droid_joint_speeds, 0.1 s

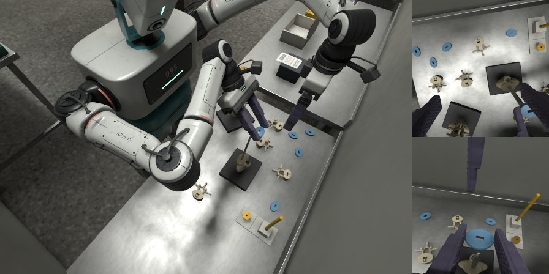R joints 98 1 -80 112 -119 110 102, 436 55 323, 67 0 -74, 0 -100 0, 45. L joints 127 25 -111 77 123 -95 47, 500 149 373, 0 0 -100, 0 -100 0, 128. Torso joints 342. Base. Camera 495 -337 873, -28 43 -86, 82 58 2

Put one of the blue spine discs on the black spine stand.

[0.17, -0.03, -0.13, 0.21, 0.21, -0.03, 0.34, 0.69, 0.01, 0.01, 0.00, 0.01, 0.00, 0.00, 0.00, 0.00, -0.002, 0.000, 0.000, 0.00]
